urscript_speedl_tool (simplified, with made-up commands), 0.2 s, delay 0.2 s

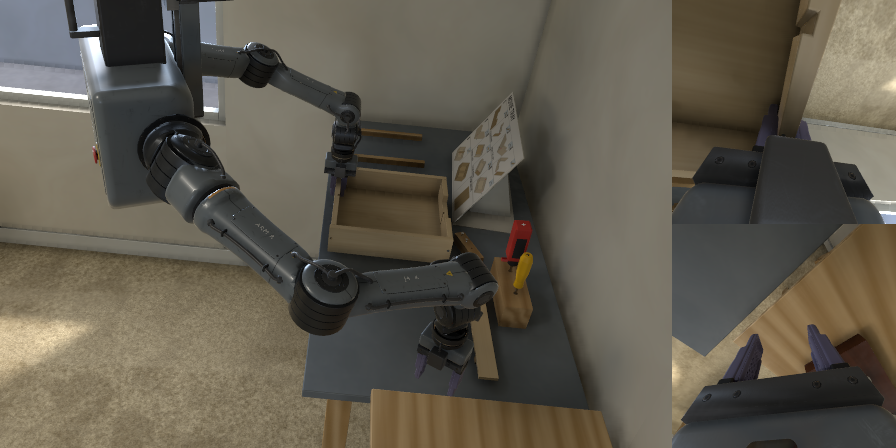R 290 1052 874, -1 100 0, 83 0 -55, 64. L 98 1158 1677, -2 100 0, -100 -2 6, 19. Base. Camera 1192, 5 61 79, 100 -8 0

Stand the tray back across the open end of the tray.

right: speedl(in_tool([0.000, 0.000, 0.000, 0.00, 0.00, 0.00]), a=5)
right: rq_move(81)
left: speedl(in_tool([-0.003, 0.000, -0.002, 0.00, 0.01, 0.01]), a=5)
left: rq_move(254)
set_base([0.000, 0.000, 0.00])
